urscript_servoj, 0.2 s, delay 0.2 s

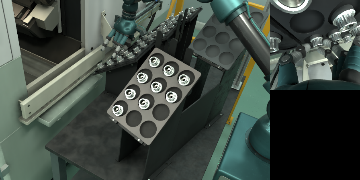R joints 17 53 68 -13 58 -83, 715 -166 178, 4 11 -99, 23 97 12, 23, tips 0 -21 143, 35 93 137, 12 27 147, -12 13 144, -35 89 139. Camera 186 819 860, 32 -71 -63, -87 -48 10
servoj([0.3033, 0.9176, 1.1886, -0.2310, 1.0187, -1.4452])
rq_move(208)
set_thumb([0.000, -0.021, 0.143])
set_index([0.035, 0.093, 0.137])
set_middle([0.012, 0.027, 0.147])
set_ring([-0.012, 0.013, 0.144])
set_little([-0.035, 0.089, 0.139])

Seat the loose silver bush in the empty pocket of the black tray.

servoj([0.3040, 0.9153, 1.1777, -0.2356, 1.0317, -1.4399])
rq_move(190)
set_thumb([0.000, -0.028, 0.145])
set_index([0.035, 0.102, 0.130])
set_middle([0.012, 0.023, 0.146])
set_ring([-0.012, 0.023, 0.147])
set_little([-0.035, 0.102, 0.129])
